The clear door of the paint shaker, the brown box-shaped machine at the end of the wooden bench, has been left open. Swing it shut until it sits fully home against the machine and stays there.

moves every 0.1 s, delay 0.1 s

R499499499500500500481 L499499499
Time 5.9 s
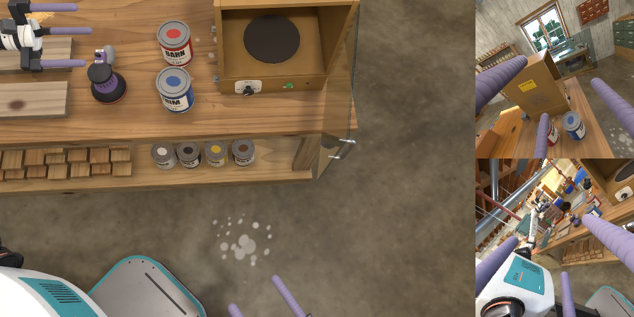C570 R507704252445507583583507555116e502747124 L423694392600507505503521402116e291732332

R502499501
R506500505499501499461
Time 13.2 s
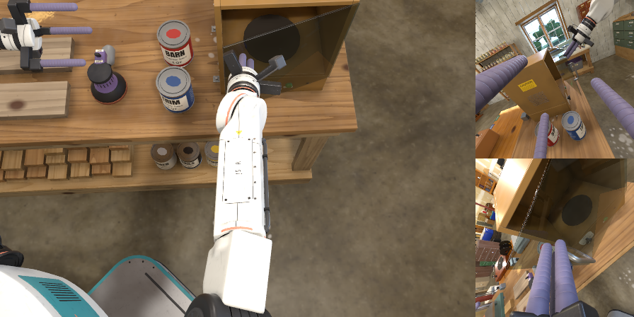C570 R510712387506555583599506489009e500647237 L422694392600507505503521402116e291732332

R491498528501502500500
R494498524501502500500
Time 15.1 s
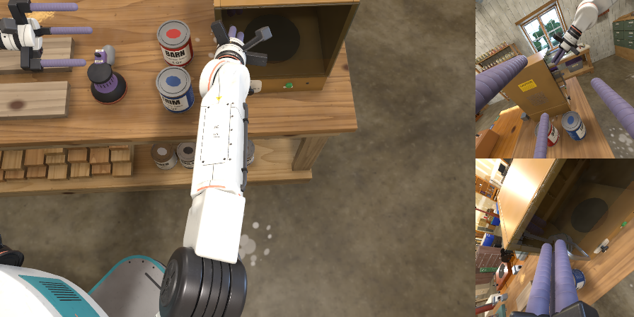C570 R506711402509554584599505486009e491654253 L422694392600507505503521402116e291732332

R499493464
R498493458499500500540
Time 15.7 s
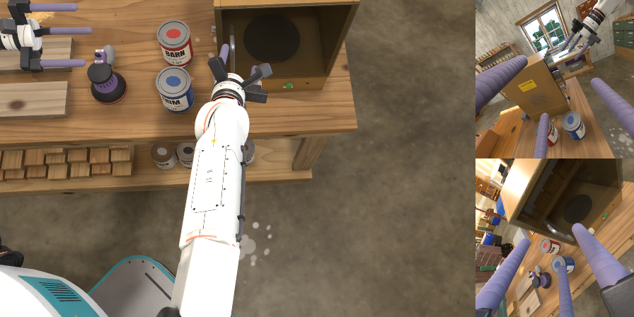C570 R505707377510554584599505485094e489639233 L422694392600507505503521402116e291732332

R499495468
R499496475
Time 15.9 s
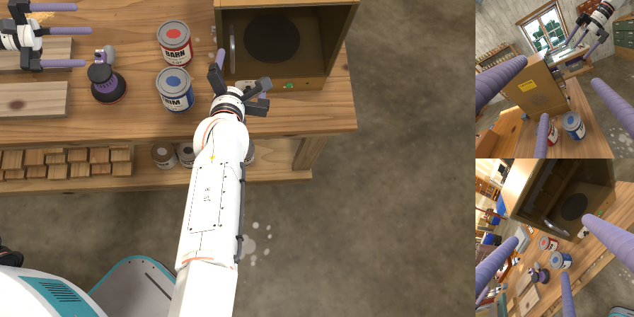C570 R504706369510554584599505485116e488635226 L422694392600507505503521402116e291732332

R500498483
R500499489
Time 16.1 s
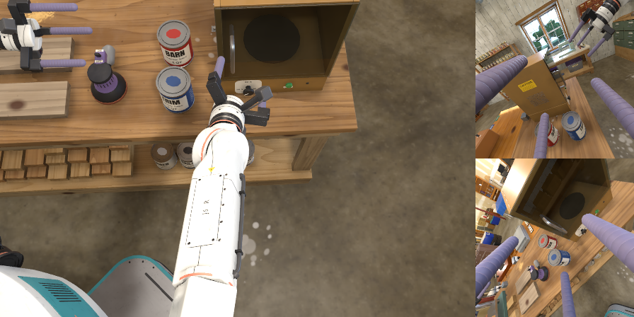C570 R504706364510554584599505485116e487633221 L422694392600507505503521402116e291732332

hold
hold
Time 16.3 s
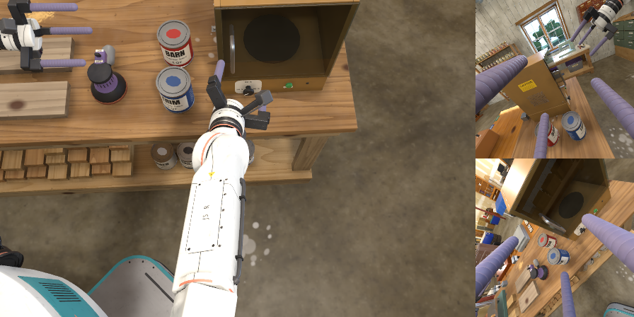C570 R504706363510554583599505485116e487632219 L422694392600507505503521402116e291732332

hold
R500498498
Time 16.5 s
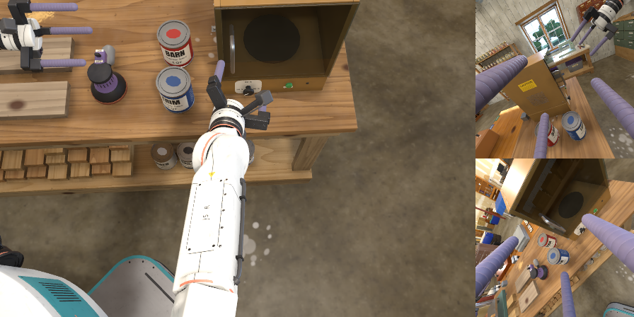C570 R504706363510554583599505485116e488632219 L422694392600507505503521402116e291732332

hold
hold
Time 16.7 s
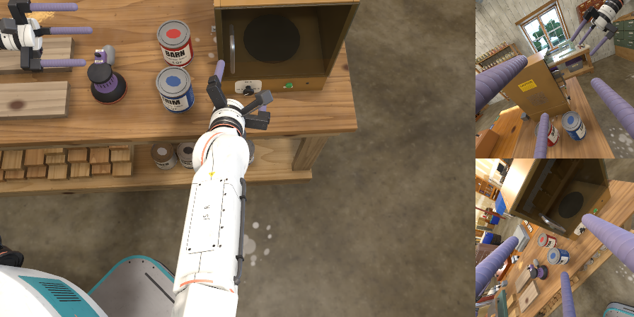C570 R504705363510554583599505485116e488632219 L422694392600507505503521402116e291732332

hold
hold
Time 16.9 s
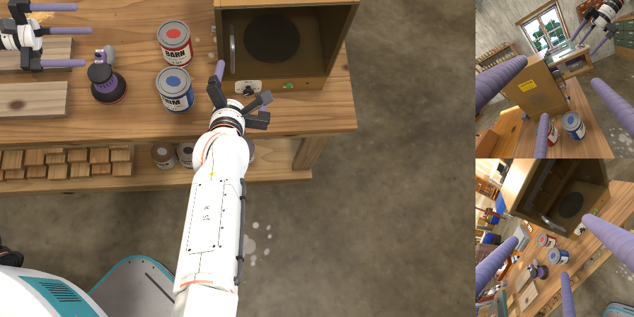C570 R504705363510554583599505485116e488632219 L422694392600507505503521402116e291732332

hold
hold
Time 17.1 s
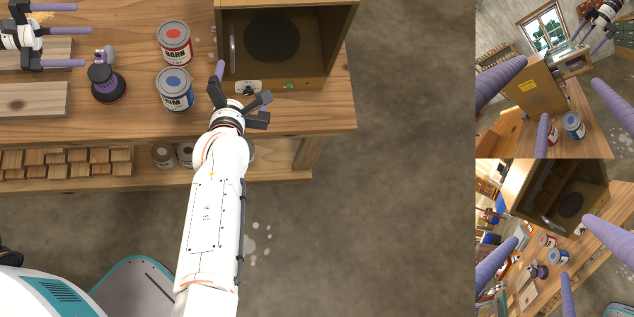C570 R504705363510554583599505485116e488632219 L422694392600507505503521402116e291732332

hold
hold
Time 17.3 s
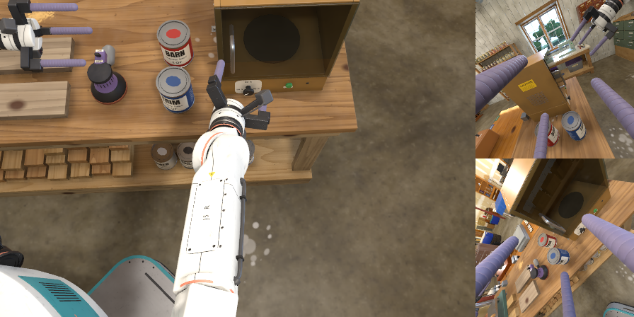C570 R504705363510554583599505485116e488632219 L422694392600507505503521402116e291732332

hold
hold
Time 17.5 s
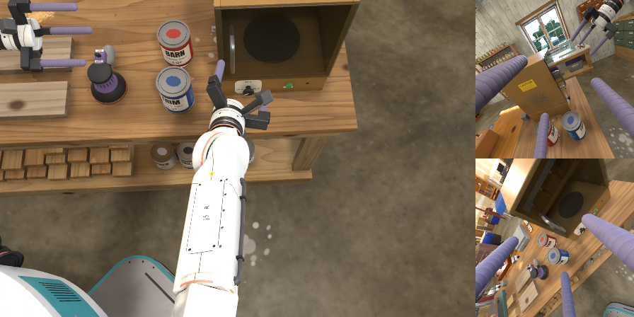C570 R504705363510554583599505485116e488632219 L422694392600507505503521402116e291732332

done
